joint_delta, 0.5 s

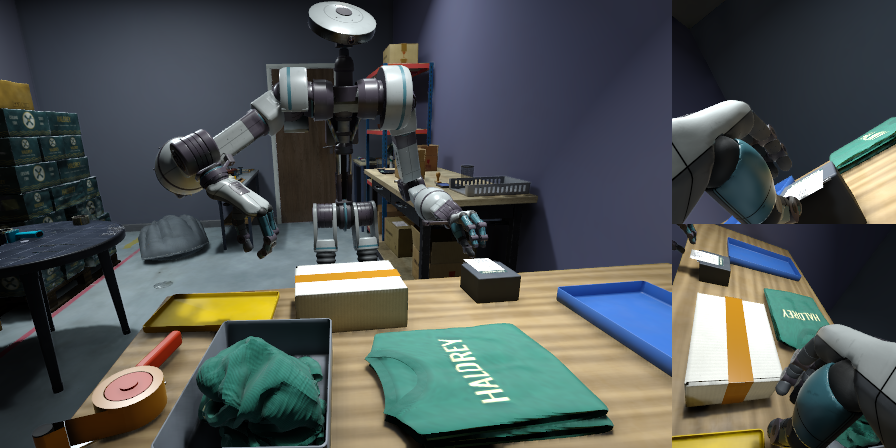R joints 43 50 -29 99 82 -78 -28, 637 -290 206, -12 4 -99, 54 84 -3, 30, tips 21 33 153, 30 83 154, 6 83 155. L joints -28 16 11 125 -24 -2 43, 455 336 107, 79 1 -61, -61 -1 -79, 34, tips 21 -30 153, 30 -85 154, 6 -85 155. Torso joints 561. Base. Camera 1473 -172 473, -96 8 -26, 9 100 -3

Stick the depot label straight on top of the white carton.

R487497516504610482283499t500500499i500500500m500501500 L500500500500500500500501t500501500m500500500 B500500500
